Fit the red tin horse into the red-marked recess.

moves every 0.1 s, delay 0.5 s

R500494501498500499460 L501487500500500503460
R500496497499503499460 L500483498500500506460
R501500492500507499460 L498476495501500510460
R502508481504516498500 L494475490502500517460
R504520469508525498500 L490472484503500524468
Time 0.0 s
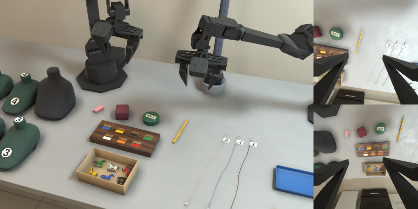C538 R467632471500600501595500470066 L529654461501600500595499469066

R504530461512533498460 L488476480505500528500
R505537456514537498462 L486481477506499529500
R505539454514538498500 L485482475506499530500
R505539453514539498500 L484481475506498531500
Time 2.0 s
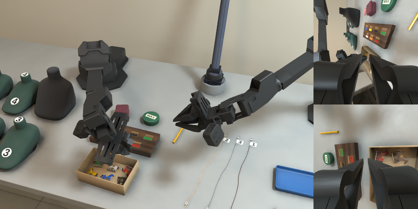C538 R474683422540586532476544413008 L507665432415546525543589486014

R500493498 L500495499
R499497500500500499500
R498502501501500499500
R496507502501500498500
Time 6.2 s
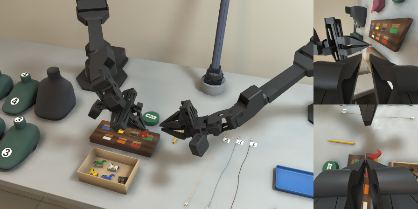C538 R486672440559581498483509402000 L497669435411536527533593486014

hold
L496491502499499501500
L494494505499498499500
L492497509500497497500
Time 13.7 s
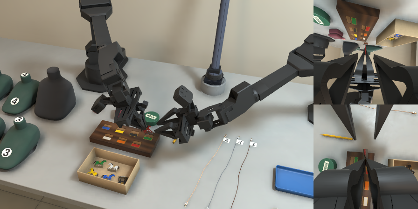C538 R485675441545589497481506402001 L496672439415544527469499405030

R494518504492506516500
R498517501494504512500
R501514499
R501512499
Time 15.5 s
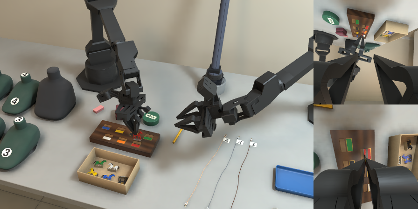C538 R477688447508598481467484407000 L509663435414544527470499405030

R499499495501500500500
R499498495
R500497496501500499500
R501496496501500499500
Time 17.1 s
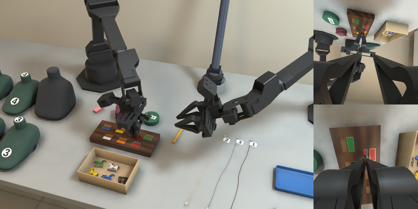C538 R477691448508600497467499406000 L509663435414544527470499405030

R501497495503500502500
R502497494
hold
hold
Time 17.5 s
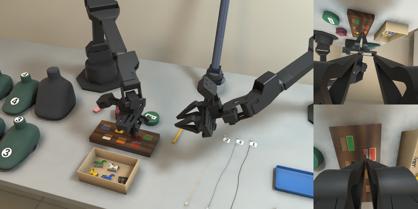C538 R477691448506600502467504406000 L509663435414544527470499405030

hold
hold
R502497497499499501520
hold
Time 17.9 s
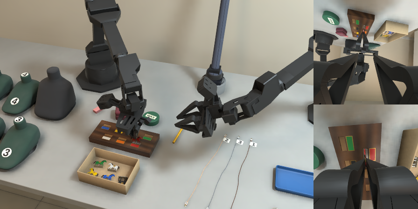C538 R477691447505600506467507406000 L509663435414544527470499405030

hold
hold
hold
hold
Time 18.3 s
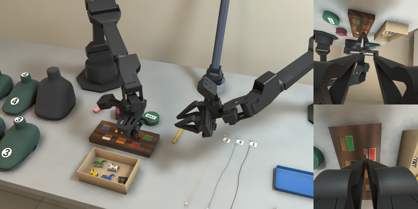C538 R477691447505600506467507406006 L509663435414544527470499405030

R503487496497500499515
R506475495495500497500
R507463495494499496500
R508452495
R503443499494499497500
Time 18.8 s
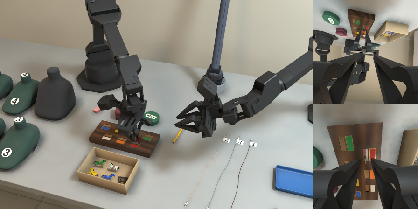C538 R477692447504600506468507406021 L509663435414544527470499405030

R495441507496500498500
R489440516
R485440523
R485446525496500499500
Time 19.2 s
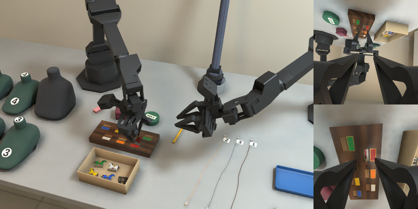C538 R478689447505600506468507406036 L509663435414544527470499405030

R487457522
R490468515
hold
hold
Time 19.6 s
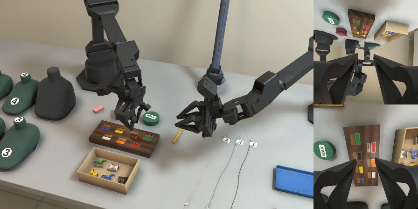C538 R475676451505600506468507406036 L509663435414544527470499405030

hold
hold
hold
hold
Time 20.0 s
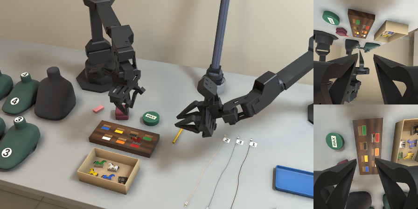C538 R473668456505600506468507405036 L509663435414544527470499405030

hold
hold
hold
hold
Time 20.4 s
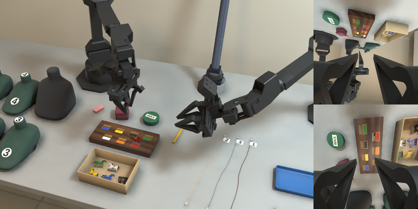C538 R472668457505600506468507405036 L509663435414544527470499405030

hold
hold
hold
hold
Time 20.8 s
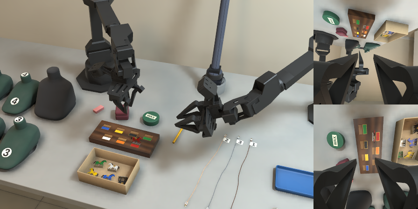C538 R472668457505600506468507405036 L509663435414544527470499405030

done
